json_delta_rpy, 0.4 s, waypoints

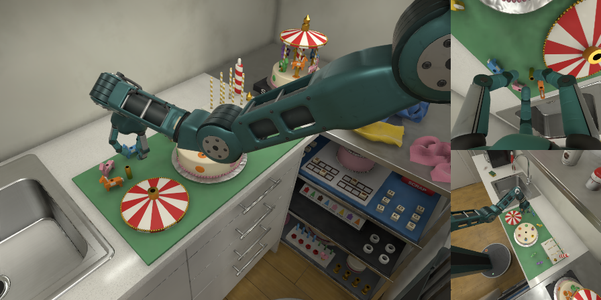R 633 137 103, 11 6 -99, -49 87 0, 31, tips 0 -23 152, 20 12 152, -21 12 153. Base. Camera 30 408 654, 51 -55 -66, -71 -70 2

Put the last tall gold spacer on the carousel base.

{"arm": {"position": {"x": 3.7, "y": 31.6, "z": -10.3}, "rotation": {"roll": 0.6, "pitch": -0.9, "yaw": 1.1}, "thumb": {"thumb_x": 0.0, "thumb_y": -0.1, "thumb_z": 0.0}, "index": {"index_x": 0.0, "index_y": 0.3, "index_z": 0.0}, "middle": {"middle_x": -0.2, "middle_y": -0.2, "middle_z": 0.0}}}
